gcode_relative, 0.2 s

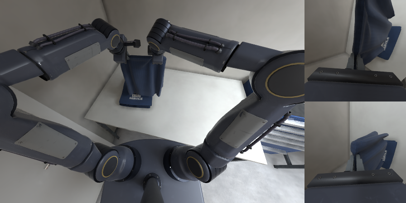R 540 -25 1255, 64 0 -77, -77 4 -64, 7. L 548 138 1254, 64 -7 -77, -77 5 -64, 6. Base. Head 0 57. Camera 43 1 1588, 54 0 -84, 0 -100 0

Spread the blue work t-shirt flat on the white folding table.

T1 G91 G1 X0.3 Y1.2 Z-0.1 A0.0 B0.0 C0.0 S4.2
T2 G91 G1 X0.3 Y1.2 Z-0.3 A0.0 B0.0 C0.0 S4.5
M100 (base) 8.8 41.4 1.9
